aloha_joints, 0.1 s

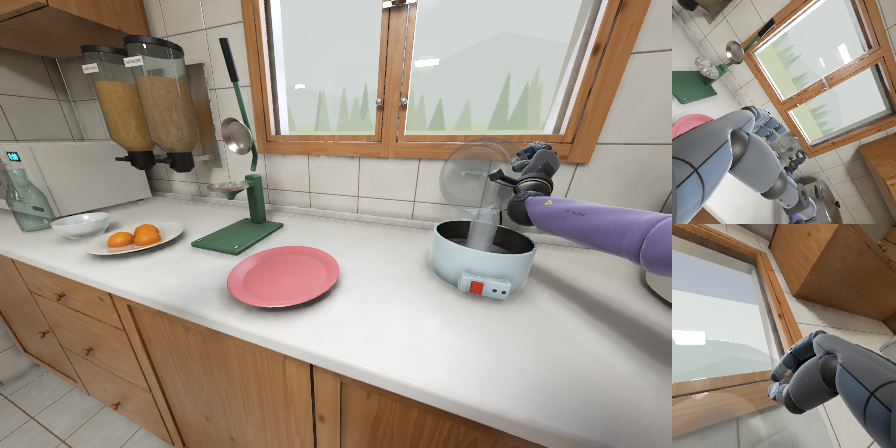R joints 39 41 -11 45 -92 -50 172, 577 -723 269, 82 -57 2, -40 -55 74, 2, tips 19 29 105, 26 46 106, 7 46 106. L joints 61 30 -29 113 -90 54 -85, 449 42 492, -32 -94 9, -91 33 25, 83, tips 17 11 104, 26 -92 107, 7 -92 107. Torso joints 448. Camera 228 -40 318, 85 -39 -36, -42 -91 0
[1.057, 0.527, -0.499, 1.976, -1.579, 0.945, -1.487, 1.00, 0.017, 0.011, 0.104, 0.026, -0.092, 0.107, 0.007, -0.092, 0.107, 0.689, 0.722, -0.189, 0.790, -1.600, -0.881, 2.999, 0.02, 0.019, 0.029, 0.105, 0.026, 0.046, 0.106, 0.007, 0.046, 0.106, 0.448]

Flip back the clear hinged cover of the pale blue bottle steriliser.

[1.057, 0.527, -0.499, 1.976, -1.579, 0.945, -1.487, 1.00, 0.017, 0.011, 0.104, 0.026, -0.092, 0.107, 0.007, -0.092, 0.107, 0.685, 0.724, -0.188, 0.796, -1.600, -0.882, 2.997, 0.00, 0.017, 0.036, 0.103, 0.026, 0.041, 0.104, 0.007, 0.044, 0.105, 0.449]
